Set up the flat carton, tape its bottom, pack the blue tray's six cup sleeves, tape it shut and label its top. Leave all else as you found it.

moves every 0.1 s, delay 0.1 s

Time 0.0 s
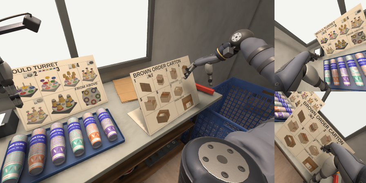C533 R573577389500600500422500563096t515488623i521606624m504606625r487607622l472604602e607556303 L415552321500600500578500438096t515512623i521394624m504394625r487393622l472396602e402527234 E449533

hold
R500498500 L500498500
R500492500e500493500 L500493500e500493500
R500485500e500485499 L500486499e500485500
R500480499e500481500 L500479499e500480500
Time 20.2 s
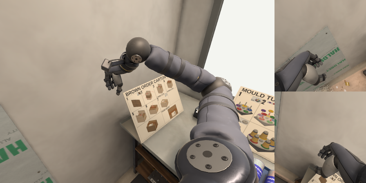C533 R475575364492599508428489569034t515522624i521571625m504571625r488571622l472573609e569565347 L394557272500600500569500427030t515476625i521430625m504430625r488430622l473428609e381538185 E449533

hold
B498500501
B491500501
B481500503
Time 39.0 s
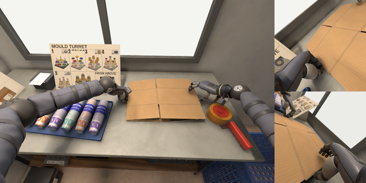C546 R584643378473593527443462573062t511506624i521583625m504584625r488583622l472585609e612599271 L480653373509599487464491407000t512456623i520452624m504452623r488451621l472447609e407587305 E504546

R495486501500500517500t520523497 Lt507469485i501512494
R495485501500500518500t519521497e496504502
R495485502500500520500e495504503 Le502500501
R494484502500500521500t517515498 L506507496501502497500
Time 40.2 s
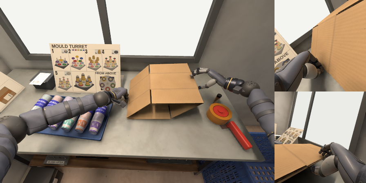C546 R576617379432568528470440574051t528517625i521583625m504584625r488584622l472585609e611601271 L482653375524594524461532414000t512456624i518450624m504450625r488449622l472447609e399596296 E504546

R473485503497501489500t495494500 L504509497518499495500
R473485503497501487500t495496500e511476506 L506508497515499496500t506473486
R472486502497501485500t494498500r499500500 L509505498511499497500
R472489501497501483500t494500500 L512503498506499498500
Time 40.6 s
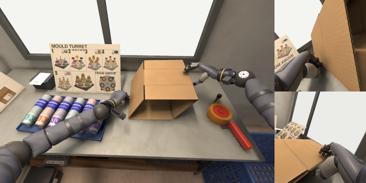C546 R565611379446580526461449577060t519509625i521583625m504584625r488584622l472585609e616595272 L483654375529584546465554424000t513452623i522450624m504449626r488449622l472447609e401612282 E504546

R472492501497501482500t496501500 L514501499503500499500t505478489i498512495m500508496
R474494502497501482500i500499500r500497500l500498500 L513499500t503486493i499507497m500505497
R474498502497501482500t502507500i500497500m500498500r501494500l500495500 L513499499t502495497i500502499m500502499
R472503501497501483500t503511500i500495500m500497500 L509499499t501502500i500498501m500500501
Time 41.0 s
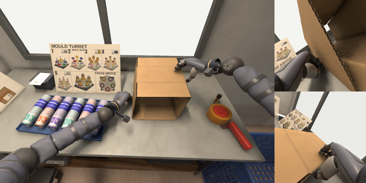C546 R554608379470593522450465579061t512507624i521583625m504584625r487582622l472584609e616584278 L488653374530581550466558426000t513453623i522450625m503449625r488449622l472447609e406618279 E504546

R469508501497501486500t504513500i500495500m500496500 L503499499i500498501
R471516501497500490500r500498500l500498500 L498499500
R479526501497500495500t504508500i500498500m500496500r500502500l500501500 L495497501t501499499m500501499
R491534501496501497500t504504500i499498500m500497500r500506500l500506500 L492496501
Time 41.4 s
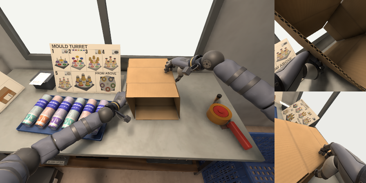C546 R542609380486597521445474580056t511513624i522582625m504584625r488578622l472580609e610581287 L488653375530581550466558426000t513456623i522448625m503449626r488449622l472447609e407618280 E504546

R503540500t504502500i499498500m500497500 L489495502e486491501
R509535500t502498500 L489497502
R506515501 L495498502
Rt500497500i499500500m499499500
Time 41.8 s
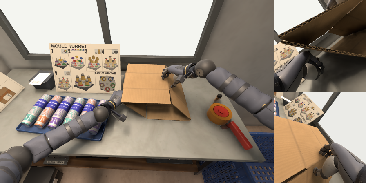C546 R541621379488597519445478581053t515515624i521582625m505584625r488584622l472586609e607585286 L483651374530581550466558426000t513456623i522447626m503449625r488449622l472447609e402615278 E504546

R500502499t500496500i500501500m499500501 L498499499
R499502500i500501500 L499500500t501498500
R505497500i500501500e503496499 Lt501500500i500499500m500499500r500498500l500498500
R514489500500500501500e509491496 Lt500510501i501490501m499489501r499489501l499493501
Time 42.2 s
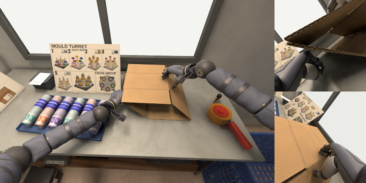C546 R542621379488598518446478581057t515511624i521583625m504583625r488584622l472586609e608585287 L483651374530581550466558426000t514456623i522447626m503449625r488449622l472447609e401615279 E504546

R522482500501500501500 Lt500522501i502483501m500482501r500484500l500480501
R526481499 Lt500523501i500484500m501479500r500483500l500480500
R527483499 Li499487499r501489499
R528486500500500501500 Lt501511500i498493499r500491500l501493499
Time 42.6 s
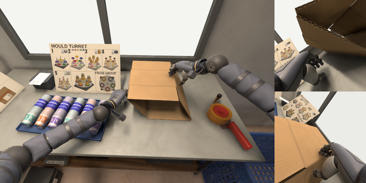C546 R551613379487597519446477581058t515511624i521583625m504584626r488584622l472586609e612581284 L483650375531581550466558426028t514473623i523431626m503429626r487432622l472428610e401615279 E504546

R529489500501500502500m501500500 L500497498501501502500t501510501
R530491500501500504500 L500486495503504507500t501510502i499499500r500497500
R529493499501500506500m500500499 L501476492505507510500t501508501
R526495499501500507500 L501471491507508511500t501500500
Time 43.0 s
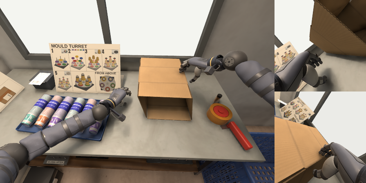C546 R564608379483596521447473580058t515511624i521583625m504584626r488584622l472586609e617579279 L483646373527581551459558430043t515484625i521426625m504425626r488425622l473423609e399612280 E504546

R518497499501500506500 L503474486508509513500t500497500
R508498500 L506478480508509514500t499496500
L508482473508510515500
L510487468509510515500
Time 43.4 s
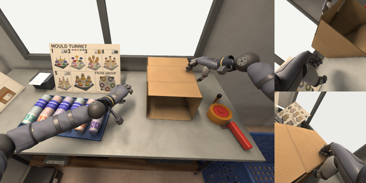C546 R570607379476595522449469580058t515510624i521583625m504583625r488584622l472586609e620580275 L485635366518579558439555443041t515482625i521426625m504425626r488425622l473423609e393603284 E504546

Rm500500501 L512490466509510515500e493487503
L513491465509511515500
L512490466509511516500
L511491465509510516500
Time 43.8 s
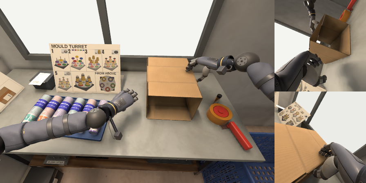C546 R570607379476595522449469580058t515510624i521583625m504584626r488584622l472586609e620580275 L490631351510574567419545462041t515481625i521426625m504425626r488425622l473423609e389597285 E504546

L512491465509510515500
L512491466508510515500
L516492471508510515500
L521495478509510515500e518495521
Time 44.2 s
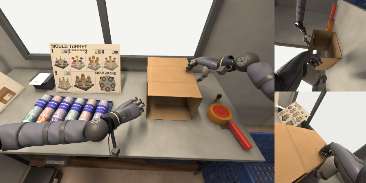C546 R570607379476595522449469580058t515510624i521583625m504583626r488584622l472586609e620580275 L495626336504565576406528481041t515481625i521426625m504425626r488425622l473423609e390594288 E504546

Rt501500500 L526497487508510515500e526495526
L530499496507509514500e531497526
L529500500506508511500e531497523
L523500501505506508500
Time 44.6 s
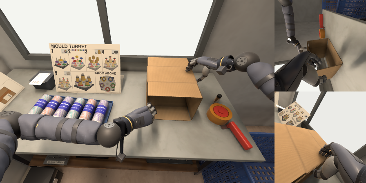C546 R570607379476595522449469580058t515510624i521583625m504583626r488584622l472586609e620580275 L507625332502556583400508497040t515481625i521426625m504425626r488425622l473423609e400593297 E504546

L514500501503504505500
L505500500
hold
L499500500500500500500
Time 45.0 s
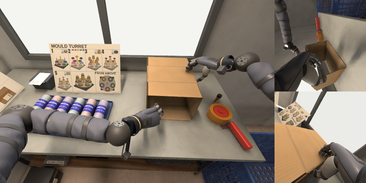C546 R570607379476595522449469580058t515510624i521583625m504583626r488584622l472586609e620580275 L512624332503553585400502502040t515481625i521426625m504425626r488425622l473423609e407592303 E504546

L500500500
L498500504500501500500
Rt500501500 L493501511500503499500
L492500513500503498500
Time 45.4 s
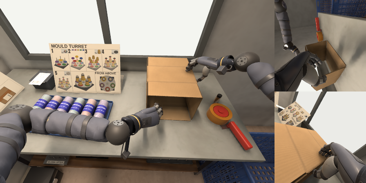C546 R570607379476595522449469580059t515510624i521583625m504583626r488584622l472586609e620580275 L511625334504553585400502504040t515481625i521426625m504425626r488425622l473423609e407591303 E504546

L495500507
hold
hold
hold
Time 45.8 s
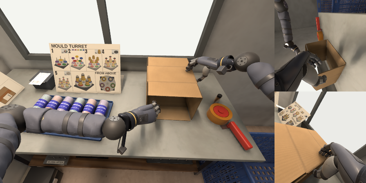C546 R570607379476595522449469580058t515510624i521583625m504583626r488584622l472586609e620580275 L510625336507553585400503506040t515481625i521426625m504425626r488425622l473423609e403590301 E504546

hold
L500503506t500495500i500505500m500505500r500504500l500503500
L501507512m500506500r500505500l500504500
L501511517t500495500i500505500m500506500r500505500l500504500
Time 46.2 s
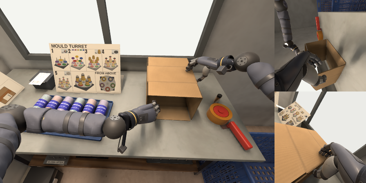C546 R570607379476595522449469580058t515510624i521583625m504583626r488584622l472586609e620580275 L510626338506553585400503506036t515479625i521428626m504428626r488427622l472425609e403590301 E504546

L501512519t500495500i500506500m500506500r500505500l500505500
L501512519t500495500i500505500m500506500r500505500l500505500
L501510516t500495500i500506500m500506500r500505500l500505500
L501507511t500495500i500506500m500506500r500505500l500505500
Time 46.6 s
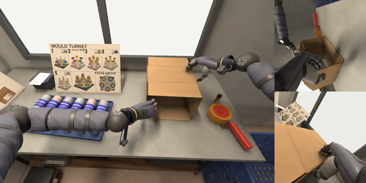C546 R570607379476595522449469580058t515510624i521583625m504583626r488584622l472586609e620580275 L510631346506553585400503506022t515473625i521435626m504436626r488434622l472431609e405591301 E504546

L500505507t500495500i500506500m500506500r500505500l500505500
L500503504t500495500i500506500m500506500r500505500l500506500
Lt500495500i500506500m500506500r500505500l500506500
Lt500495500i500506500m500506500r500505500l500506500
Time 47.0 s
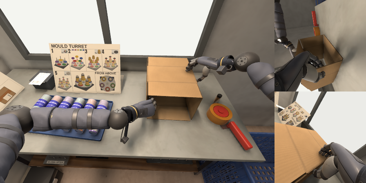C546 R570607379476595522449469580058t515510624i521583625m504583626r488584622l472586609e620580275 L510633349507553585400503506009t515467625i521442626m504443626r488440622l472438609e405591302 E504546

Lt500494500i500506500m500505500r500505500l500506500
Lt500494499m500504499r500505500l500506500
Lt500495498i500504498r500508500l500508500
Lt502485494i499509496m501506497r500507500l501507500
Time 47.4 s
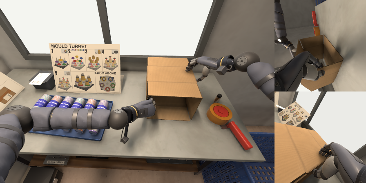C546 R570607379476595522449469580058t515511624i521583625m504583626r488584622l472586609e620580275 L511633349507553585400503506001t515463625i521447626m503447626r488446622l472445610e405591302 E504546

Lt503474489i498513494m501508496r500504498
Lt504470487i498513494m501508496r501505497
Lt503471487i499514494l501502499
Lr501503498
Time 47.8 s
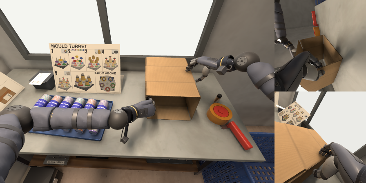C546 R570607379476595522449469580058t515511624i521583625m504583626r488584622l472586609e620580275 L510633349506553585400503506000t515462624i519449625m504449626r487450622l472450610e405591302 E504546

R500500500 Lm500508496l500501499
R500498500t500504500i500496500m500496500r500496500l501496500 Li498515493
R502489498t500506500i500497500m500498500
R503480494502501501500t500503500i500497500m500497500r500497500
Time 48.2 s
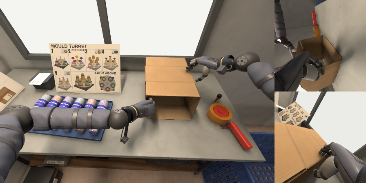C546 R570606379476595522449469580054t515513624i521581625m504582626r488582622l472584609e620580275 L510633349507553585400503506000t515461624i517449625m503449626r488449621l471451609e405591302 E504546

R497482480507504505500t500506499i500496499m500497499l500499500e518494475
R489489465512507509500t500499500i500499500m500498500
R485494458513508510500 Li503516493r500502499
R484496459513508510500
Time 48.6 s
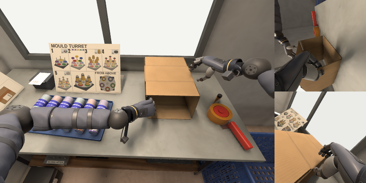C546 R568600369471589536458455579048t515516624i521579625m504579625r488580622l473582609e627577265 L510633349507553585400503506000t514461624i517448625m503449626r488450621l471451609e405591302 E504546

R484497463512507509500e510509462
R485498468510505508500e504519467
R487499472510505508500 Ll499500500
R487500473510505508500
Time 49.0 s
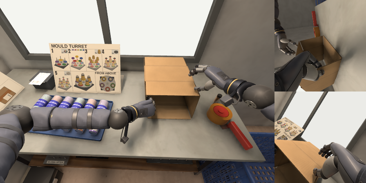C546 R561597354465577554473437572050t515514624i521579625m504579626r488580622l473582609e632581248 L511633349507553585400503506000t514461624i517449625m503449626r487450621l471451609e406591302 E504546

R487504473510505507500
R488507475510506507500e478549466
R489512477510507508500
R487520479511507508500
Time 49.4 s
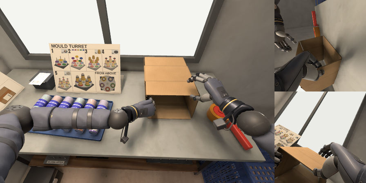C546 R555599343461562568487423563050t515514624i521579625m504579626r488580622l473582609e626599234 L510633349507553585400503506000t514461624i517449625m503449626r487450621l470451609e405591302 E504546

R487526483511507508500
R489524487509506507500 Lt503472487i503517492
R491518491507504505500
R495509495
